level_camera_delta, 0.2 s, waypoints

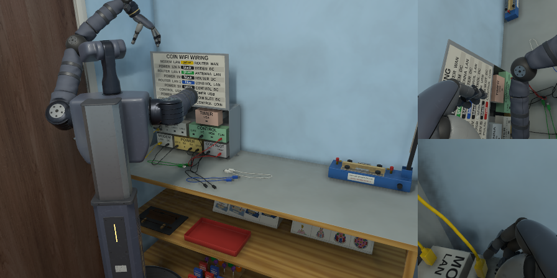R -345 699 2099, 35 70 62, -87 0 50, 15, tips 15 26 124, 15 69 125, 6 44 70, -10 40 62, -22 40 57. L -313 149 1768, -17 97 15, -98 -15 -15, 96, tips 15 12 123, 21 -106 124, 4 -106 125, -13 -107 122, -28 -104 102. Base. Camera 1599, -1 35 94, 100 3 0

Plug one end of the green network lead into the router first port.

R498496495500500500499t500500500i500500500m500500502r500500501l500500502 Lt500500500i500500500m500500500 B500500500
